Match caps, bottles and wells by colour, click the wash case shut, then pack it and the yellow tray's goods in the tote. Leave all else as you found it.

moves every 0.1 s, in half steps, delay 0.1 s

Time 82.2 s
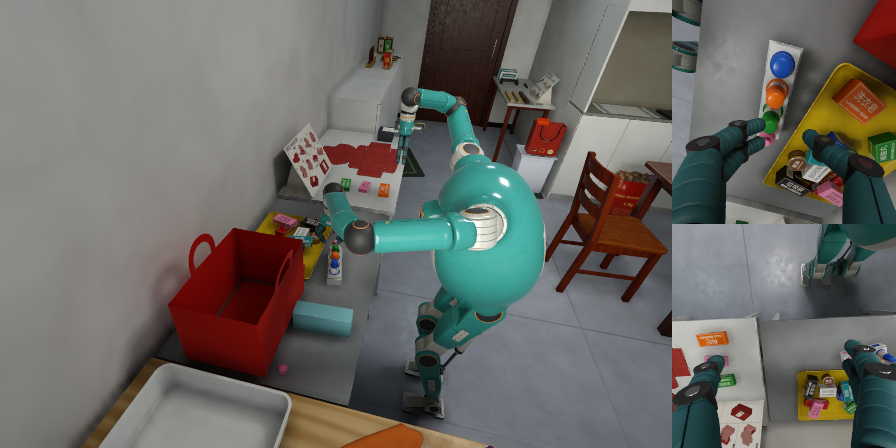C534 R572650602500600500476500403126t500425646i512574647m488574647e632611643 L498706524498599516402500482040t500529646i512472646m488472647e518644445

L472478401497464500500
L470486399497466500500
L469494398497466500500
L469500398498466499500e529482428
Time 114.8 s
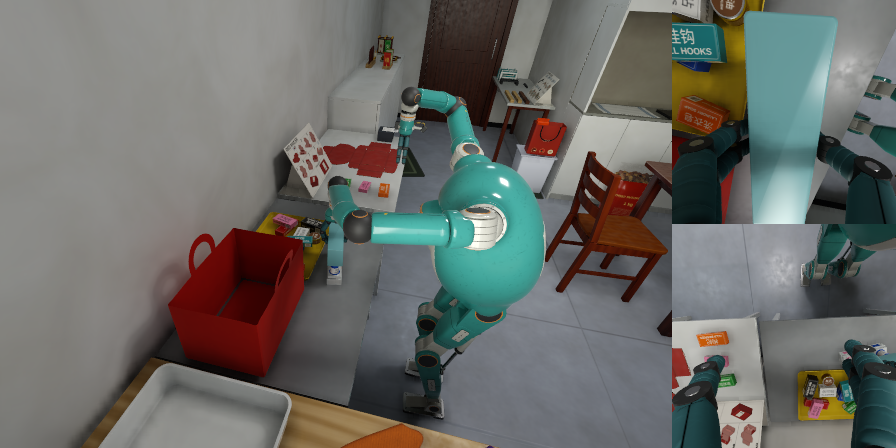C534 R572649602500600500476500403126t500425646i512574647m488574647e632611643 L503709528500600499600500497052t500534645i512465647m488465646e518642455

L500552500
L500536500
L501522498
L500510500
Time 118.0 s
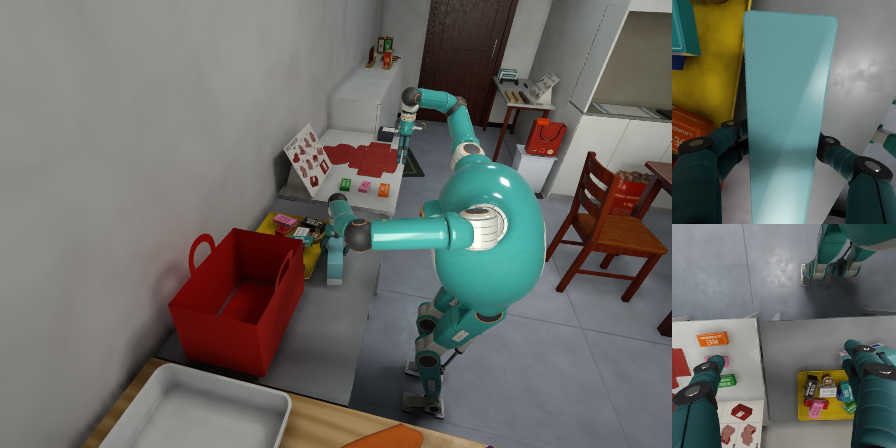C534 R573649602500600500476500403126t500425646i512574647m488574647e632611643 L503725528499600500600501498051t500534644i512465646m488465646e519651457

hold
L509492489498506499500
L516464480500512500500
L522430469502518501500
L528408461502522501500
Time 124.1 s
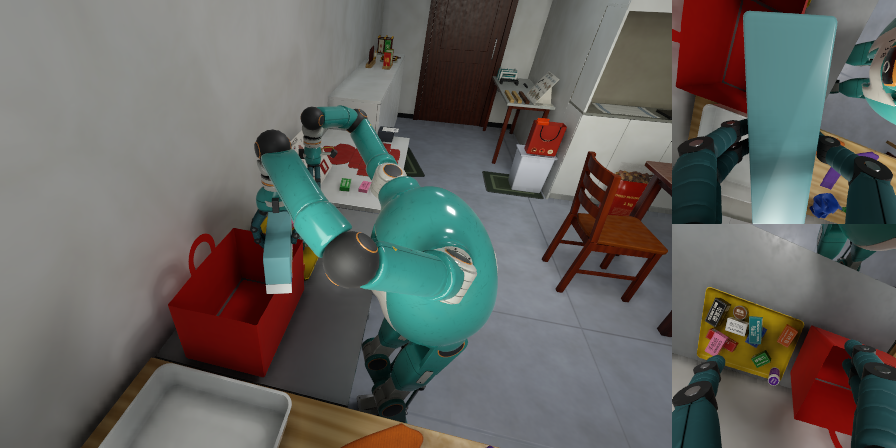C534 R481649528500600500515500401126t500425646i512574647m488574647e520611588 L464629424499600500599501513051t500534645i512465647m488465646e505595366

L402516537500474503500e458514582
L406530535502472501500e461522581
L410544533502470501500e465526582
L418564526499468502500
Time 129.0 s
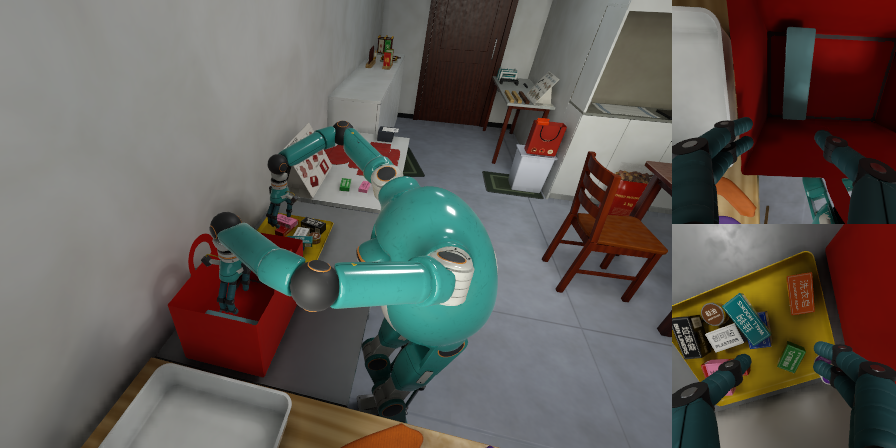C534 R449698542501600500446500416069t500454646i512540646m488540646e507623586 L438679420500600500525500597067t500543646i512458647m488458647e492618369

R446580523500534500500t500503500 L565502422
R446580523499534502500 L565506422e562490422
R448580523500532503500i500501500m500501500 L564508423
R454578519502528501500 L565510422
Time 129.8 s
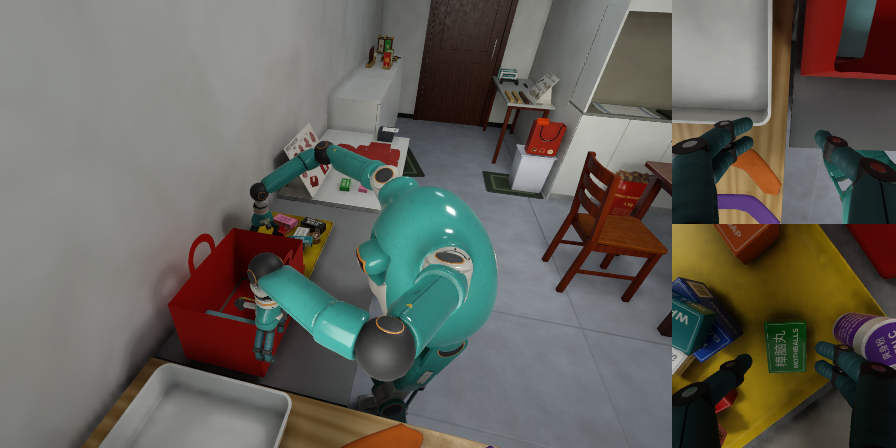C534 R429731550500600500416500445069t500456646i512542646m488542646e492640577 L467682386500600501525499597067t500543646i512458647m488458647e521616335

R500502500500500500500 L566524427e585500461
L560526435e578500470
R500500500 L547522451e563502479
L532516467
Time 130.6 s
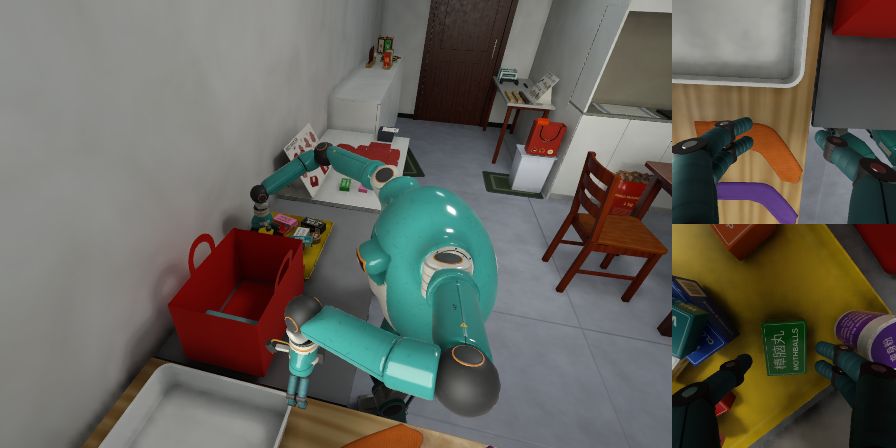C534 R429732551500600500416500446069t500456646i512542646m488542646e491641577 L485689366500600500525500597067t500543646i512458647m488458647e546617325

R501520498
R502542497500498500500
R502546497
R500536500
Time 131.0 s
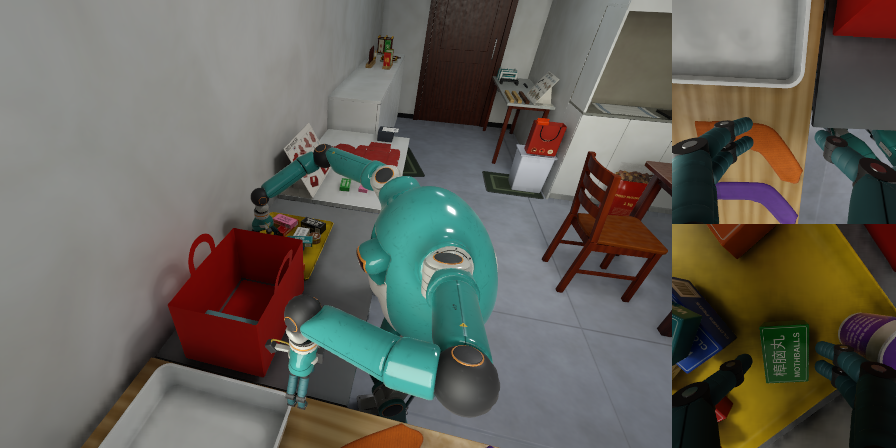C534 R429737550500600500416500445069t500456646i512542646m488542646e491643576 L485689366500600500525500597067t500543646i512458647m488458647e546617325

R498520499
hold
R500500500
hold
Rt500504499i500496500m500496500
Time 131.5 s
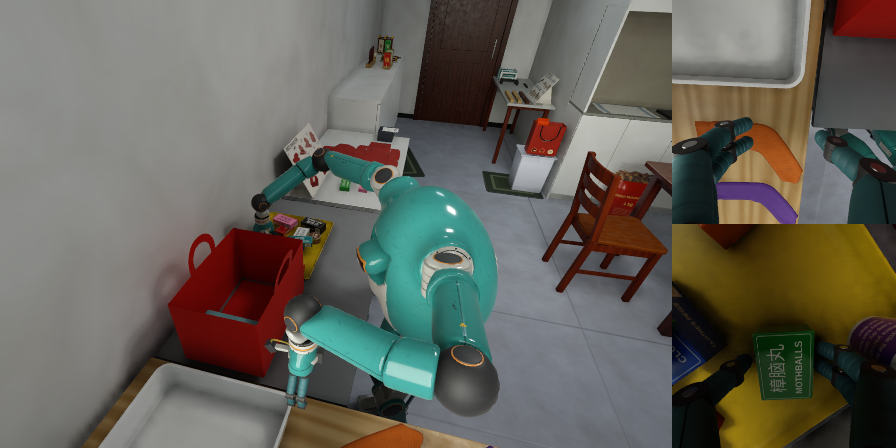C534 R429742550500600500416500445069t500456646i512542646m488542646e490646575 L485689366500600500525500597067t500543646i512458647m488458647e546617325

Ri500495500m500495500
Rt500505500i500495500m500495500
Rt500505500i500495500m500495500
Rt500505500i500495500m500495500
Rt500505500i500495500m500495500
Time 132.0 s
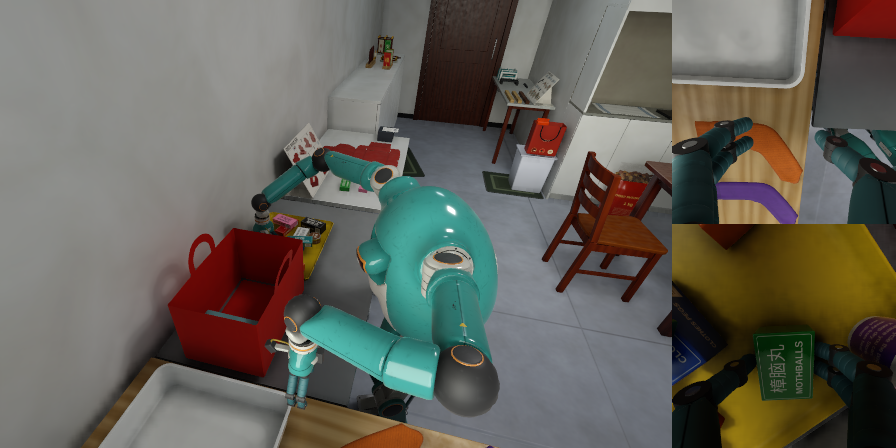C534 R429742550500600500416500445057t500462645i512536647m488536647e490646575 L485689366500600500525500597067t500543646i512458647m488458647e546617325

Rt500505500i500495500m500495500
Rt500500501i500499500m500499500
Rt500504500i500497500m500497500
Rt500508498i500495499m500495499
R500498500t500511498i500493499m500493499
R500488500t500510498
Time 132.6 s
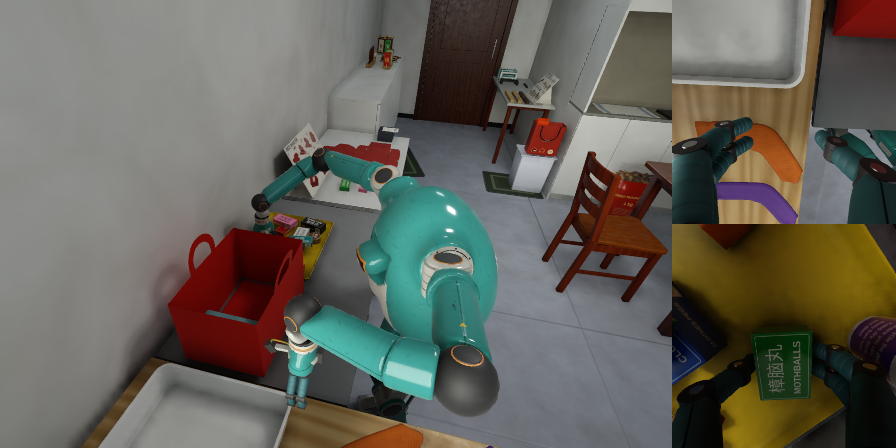C534 R429742550500600500416500445051t500465645i512533647m488533647e490646575 L485689366500600500525500597067t500543646i512458647m488458647e546617325

R501472498t500510498i500491499m500491499
R500450490500496500500
R496430479500490500500t500510498e500462503
R495414471500484500500e498456499
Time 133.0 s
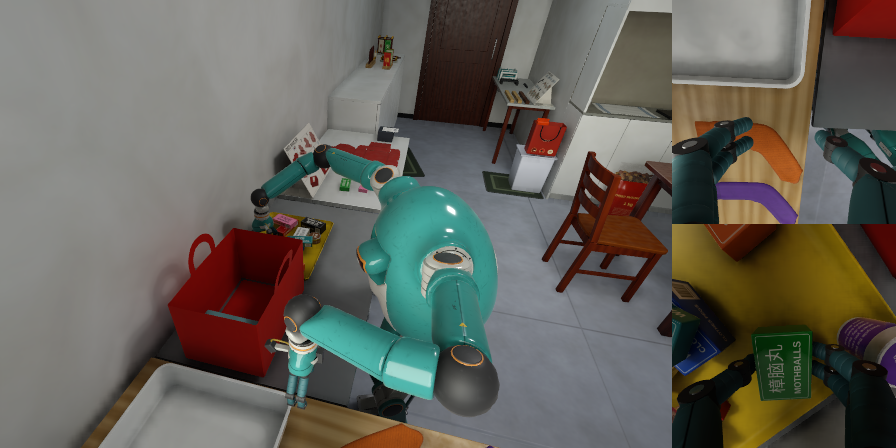C534 R429734548500600500418500443050t500466645i512533647m488533647e491643576 L485689366500600500525500597067t500543646i512458647m488458647e546617325

R496406463501482498500
R496404461500482500500
R497408459498480499500
R494404459498480499500
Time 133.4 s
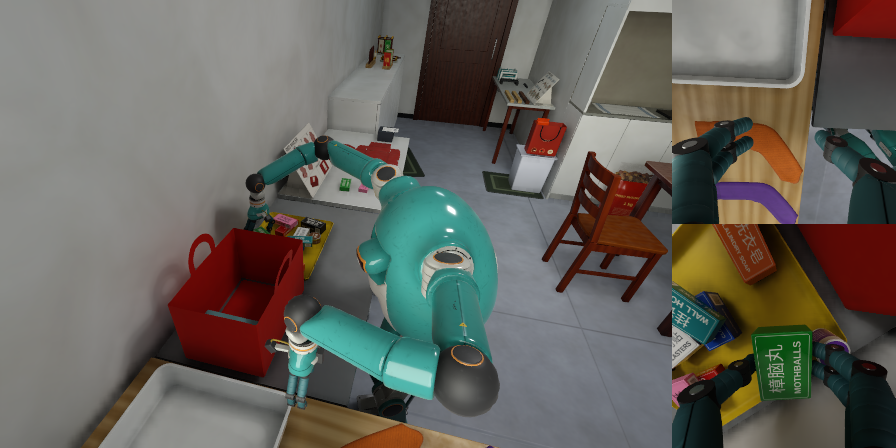C534 R428713540500600500426500433050t500466645i512533647m488533647e491634576 L485689366500600500525500597067t500543646i512458647m488458647e546617325

R494406457501480498500
R496408451501478498500
R497410446500476500500e483466476
R499414443500476500500
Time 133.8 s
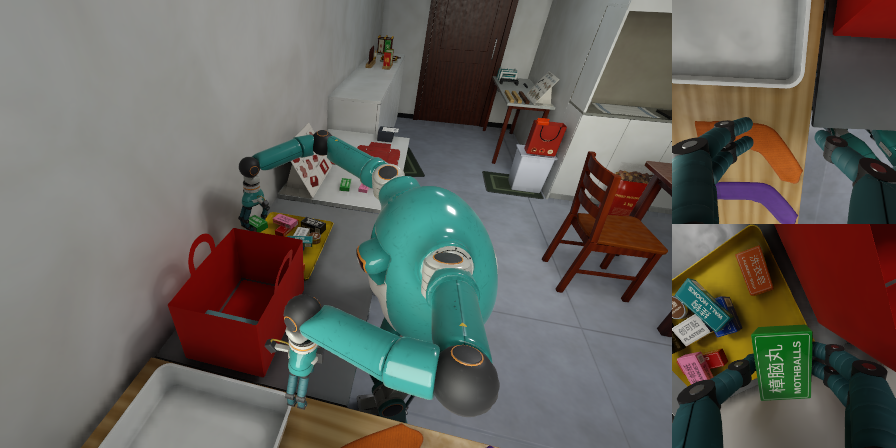C534 R427692530500600500438500421050t500466645i512533647m488533647e489628573 L485689366500600500525500597067t500543646i512458647m488458647e546617325

R502420437500474500500
R503432426500472500500
R508450417500470500500
R507480408500472500500
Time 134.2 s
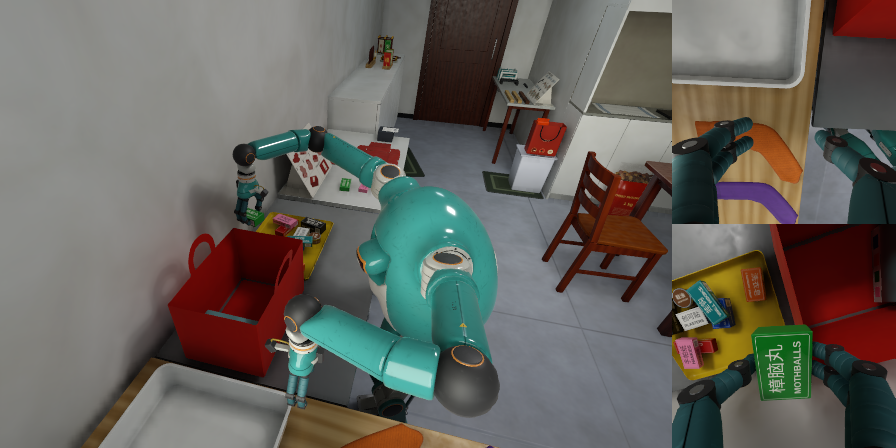C534 R427676515500600500456500410050t500466645i512533647m488533647e484622566 L485688366500600500525500597067t500543646i512458647m488458647e546617325

R505512407500476500500e464502446
R499542412500482500500e464512446
R491560421500488500500
R487578433498492499500
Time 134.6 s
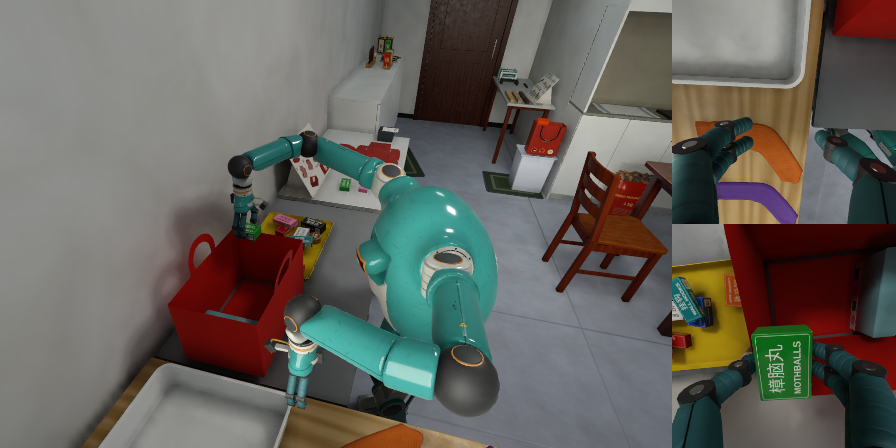C534 R428681495500600501471500404050t500466645i512533647m488533647e476622555 L485689366500600500525500597067t500543646i512458647m488458647e546617325

R483580441 L500496500500500500500
R481586447500498500500
R482588449
R482590449e481544447
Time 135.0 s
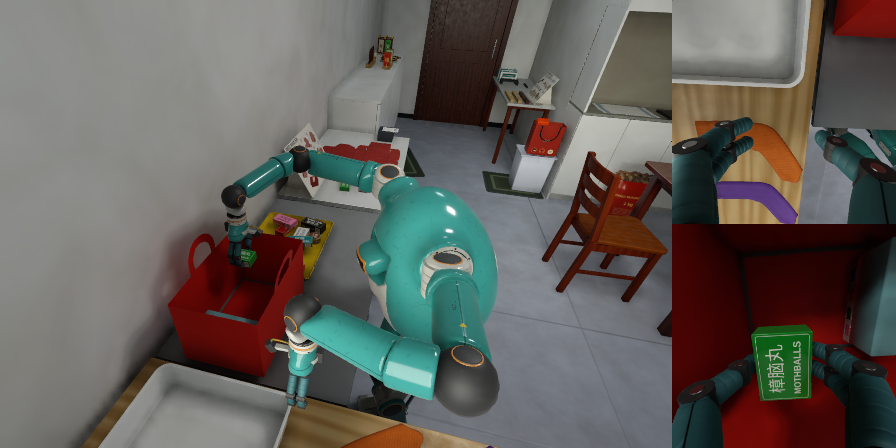C534 R424699482501600500475501403050t500466645i512533647m488533647e469632543 L485688366500600500525500597067t500543646i512458647m488458647e546617325

R482590452e485544445
R481588454e489550443
R479590455e493554438
R481592457e497558433 L500502500
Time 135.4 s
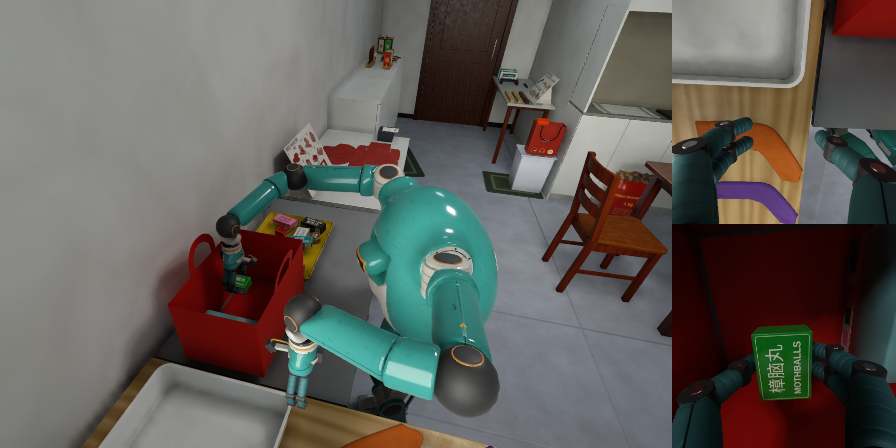C534 R420719472501600500475500403050t500466645i512533647m488533647e466643530 L485688366500600500525500597067t500543646i512458647m488458647e546617325

R482588458e502556433
R488576467e505548443
R491560480
R493542489
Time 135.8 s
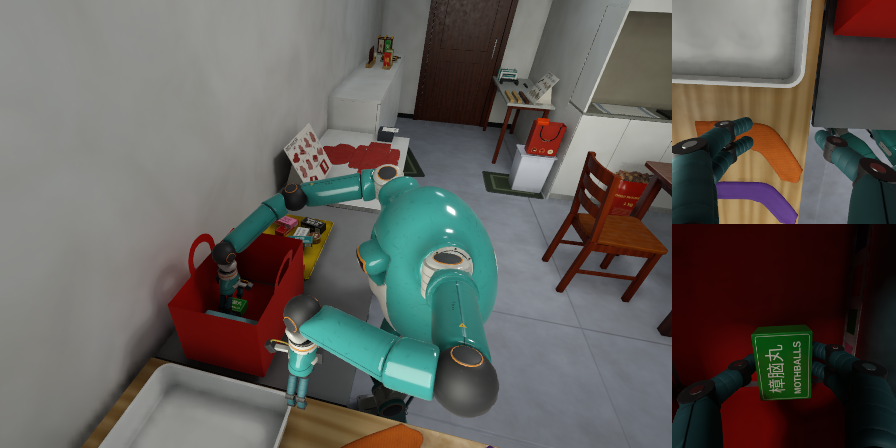C534 R417737464501600500475501403050t500466645i512533647m488533647e466655516 L485689366500600500525500597067t500543646i512458647m488458647e546617325

R498530496
R500516500
R500504500
hold
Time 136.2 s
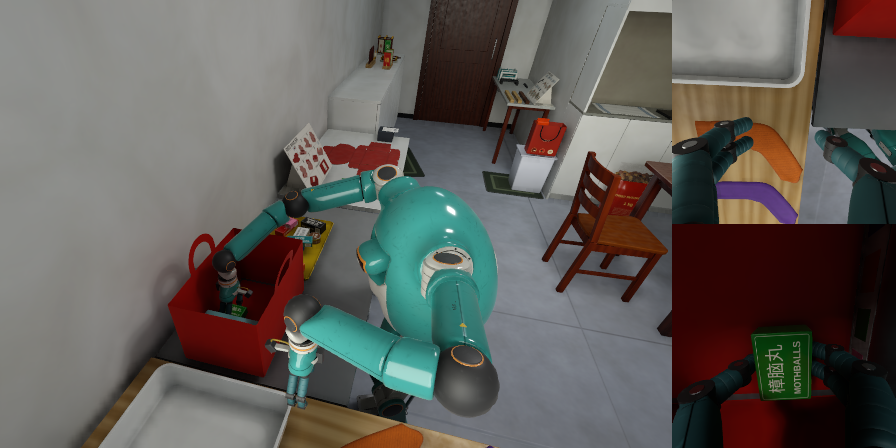C534 R416743463500600500475500403050t500466645i512533647m488533647e467659512 L485688366500600500525500597067t500543646i512458647m488458647e546617325

hold
hold
Rt500506499i500495499m500495499
Rt500501500i500499500m500499500
Rt500499500i500501500m500501500
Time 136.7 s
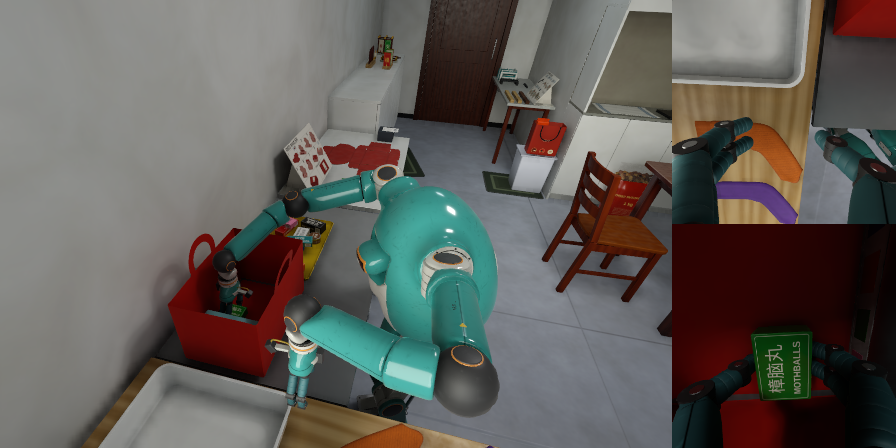C534 R416743463500600500475500403050t500465645i512533647m488533647e467659512 L485689366500600500525500597067t500543646i512458647m488458647e546617325

Rt500498500i500503500m500503500
Rt500497500i500504500m500504500
Rt500494500i500507500m500507500
Rt500495500
Rt500497500
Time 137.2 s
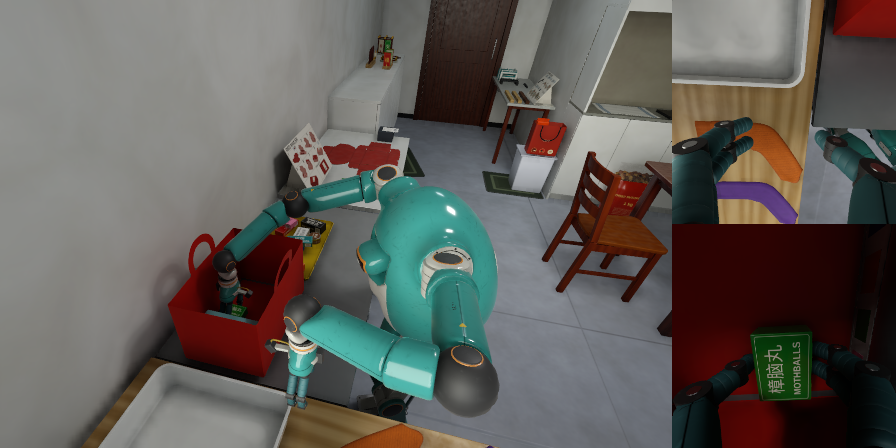C534 R416743463500600500475500403059t500461646i512537647m488537647e467660512 L485689366500600500525500597067t500543646i512458647m488458647e546617325

Ri500501500m500501500
hold
hold
hold
R500486500t500501500
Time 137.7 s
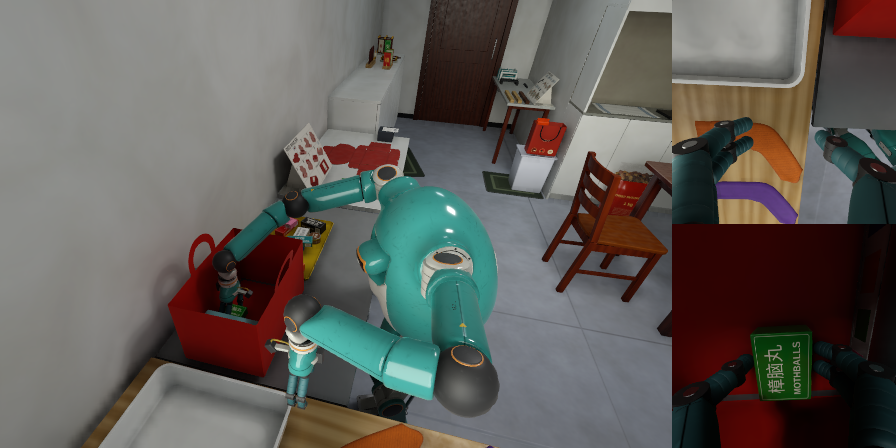C534 R416743463500600500475500403065t500458646i512540647m488540647e467659512 L485689366500600500525500597067t500543646i512458647m488458647e546617325

R502468501
R508444509
R516426518500498500500
R523410526e494440559
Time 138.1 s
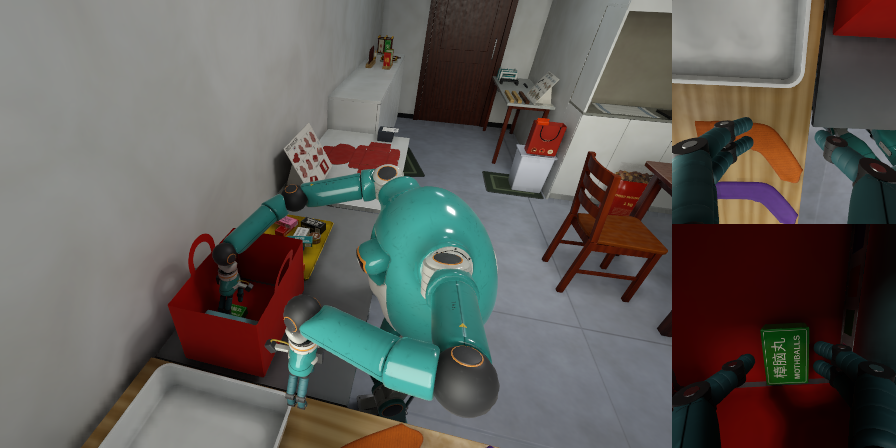C534 R418734464500600500475500403064t500459646i512540647m488540647e466655516 L485689366500600500525500597067t500543646i512458647m488458647e546617325

R529402531500498497500e497434562
R532402531e502438558
R532404533e506444556
R531402535e512444553
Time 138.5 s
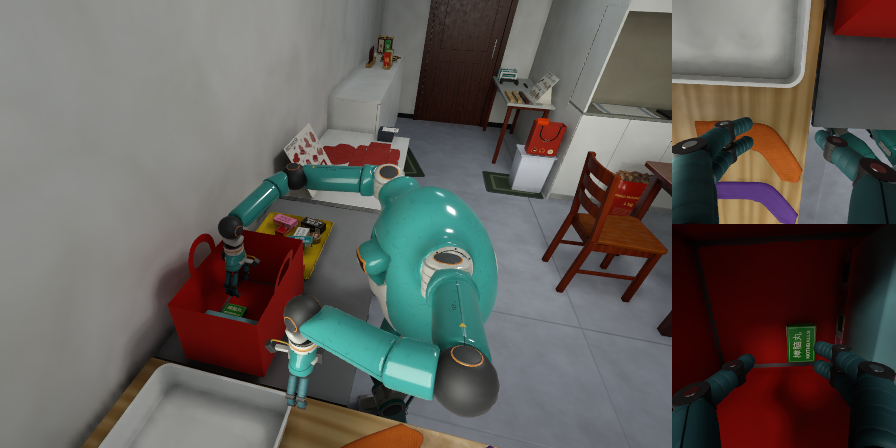C534 R424713470500600500476500403064t500459646i512540647m488540647e466642529 L485689366500600500525500597067t500543646i512458647m488458647e546617325

R534406540500498497500e516448554
R535410546500496497500e520450555
R539418554
R540426565501498496500
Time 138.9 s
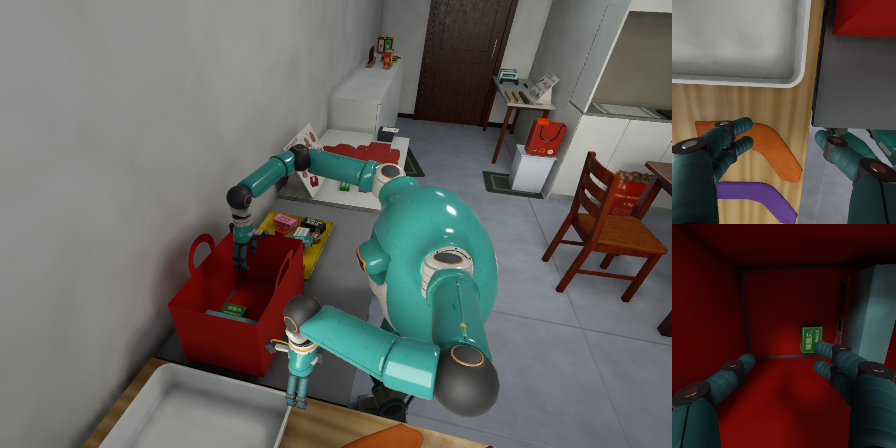C534 R430694478501600500477500403064t500459646i512540647m488540647e469630542 L485689366500600500525500597067t500543646i512458647m488458647e546617325

R541440577501496496500
R541456586501494496500
R540474594501494496500
R539490598501494496500
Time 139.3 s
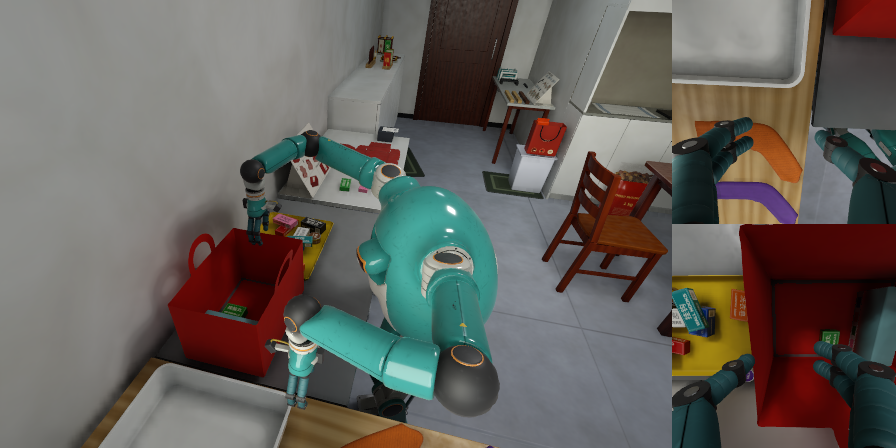C534 R440680498503600500481501402064t500459646i512540647m488540647e478623558 L485689366500600500525500597067t500543646i512458647m488458647e546617325

R538504600499494494500
R537516598499494494500e568494569
R535526597501494496500e566492558
R536538593501492493500
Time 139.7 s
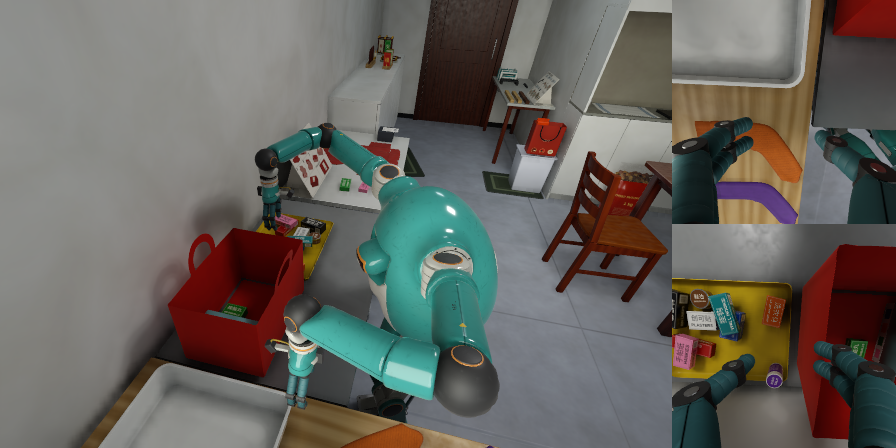C534 R449682520506600500485501401064t500459646i512540647m488540647e492622575 L485689366500600500525500597067t500543646i512458647m488458647e546617325

R537548588499492494500
R535562582499492494500
R531570573501492493500
R528580564501490493500
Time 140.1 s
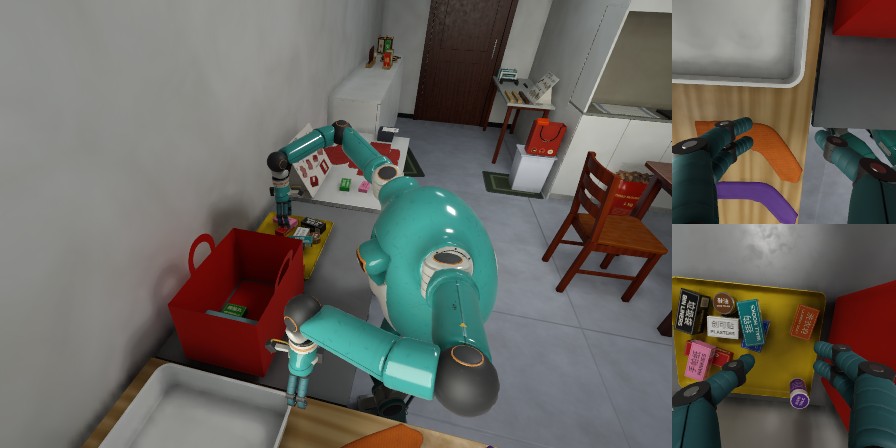C534 R457693539511599500491501400064t500459646i512540647m488540647e506622585 L485688366500600500525500597067t500543646i512458647m488458647e546617325

R526584557499490494500
R526588554499492494500
R526588551499492494500
R518580538498492496500
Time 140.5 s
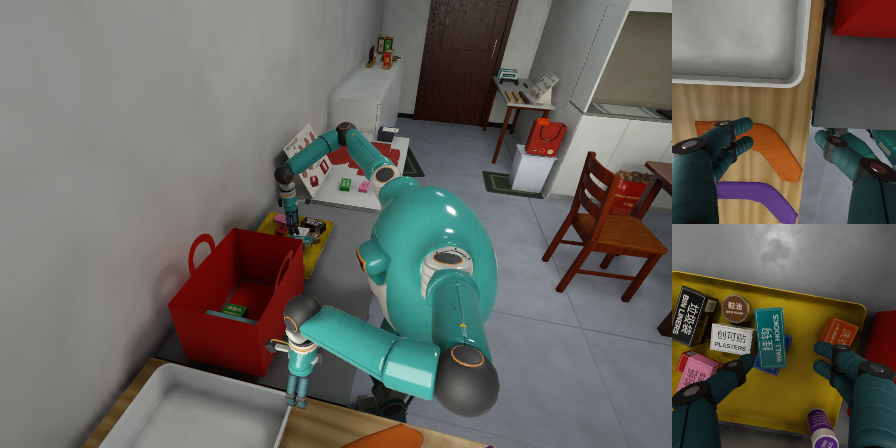C534 R463712551516599500499500400064t500459646i512540647m488540647e512625589 L485689366500600500525500597067t500543646i512458647m488458647e546617325

R513564523
R506538512
R502516504
hold
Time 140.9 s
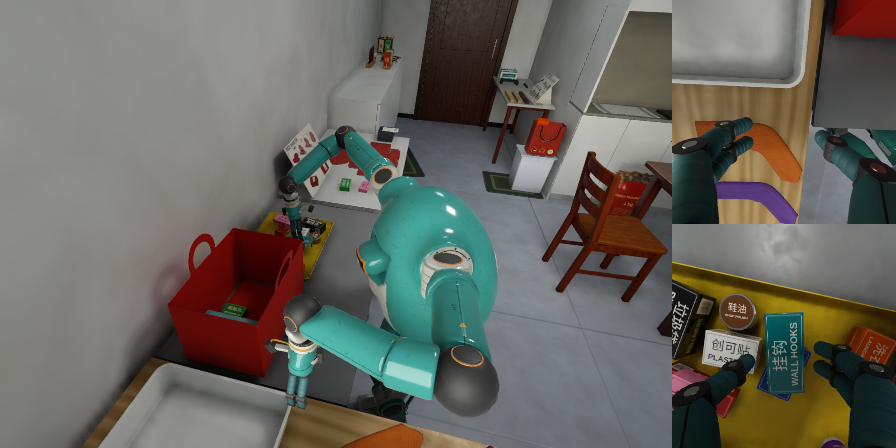C534 R466724556517598500501500400064t500459646i512540647m488540647e512628590 L485689366500600500525500597067t500543646i512458647m488458647e546617325

hold
hold
R498518499503500500500
R497536498504502501500
R497540500e481514492
